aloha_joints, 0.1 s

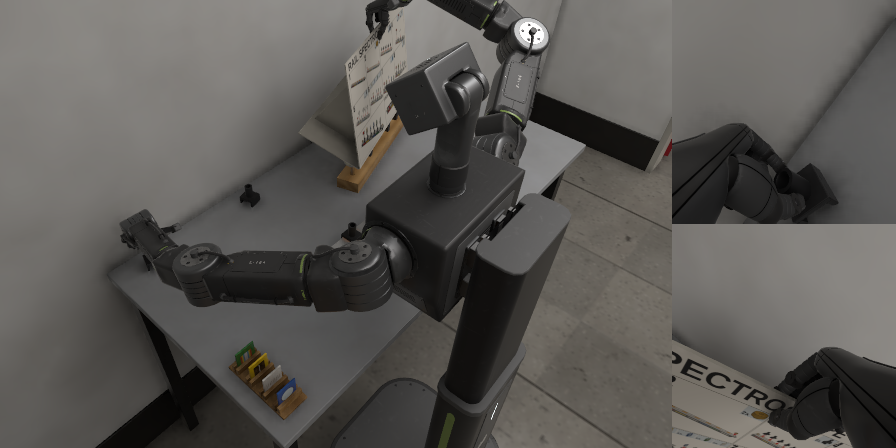R joints 146 65 -123 86 99 -74 16, 535 -410 433, 0 0 -100, 100 1 0, 0, tips 11 32 104, 21 39 104, 7 44 104, -9 36 47, -18 35 43. L joints 74 33 -90 44 92 -36 -8, 707 283 48, 1 0 -100, -96 29 -1, 9, tips 13 -23 105, 13 -52 106, 6 -37 57, -8 -34 51, -17 -33 46. Torso joints 776. Base. Camera -297 689 1113, 47 -53 -71, -75 -66 -1
[1.288, 0.568, -1.577, 0.762, 1.603, -0.636, -0.140, 0.11, 0.013, -0.023, 0.105, 0.013, -0.052, 0.106, 0.006, -0.037, 0.057, -0.008, -0.034, 0.051, -0.017, -0.033, 0.046, 2.548, 1.142, -2.151, 1.503, 1.735, -1.298, 0.288, 0.00, 0.011, 0.032, 0.104, 0.021, 0.039, 0.104, 0.007, 0.044, 0.104, -0.009, 0.036, 0.047, -0.018, 0.035, 0.043, 0.776, 0.000, 0.000, 0.000]

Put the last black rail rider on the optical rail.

[1.336, 0.669, -1.609, 0.995, 1.533, -0.661, -0.037, 0.00, 0.014, -0.038, 0.101, 0.015, -0.038, 0.100, 0.006, -0.037, 0.055, -0.008, -0.034, 0.050, -0.017, -0.033, 0.044, 2.551, 1.143, -2.150, 1.505, 1.734, -1.300, 0.289, 0.00, 0.017, 0.056, 0.094, 0.016, 0.030, 0.099, 0.004, 0.031, 0.096, -0.009, 0.036, 0.047, -0.018, 0.035, 0.043, 0.776, 0.000, 0.000, 0.000]
